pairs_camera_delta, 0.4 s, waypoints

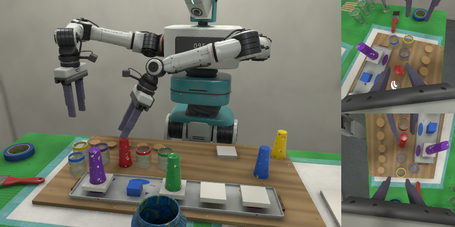R -343 -11 955, 0 93 37, -24 36 -90, 52. L -171 65 941, -48 86 19, -28 -36 89, 55. Base. Camera 562, 0 -93 -37

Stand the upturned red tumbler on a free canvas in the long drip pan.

R: position x=+0 y=+0 z=+0 | L: position x=+0 y=+37 z=+12 | base forward=+0 left=+0 turn_left=+0.0
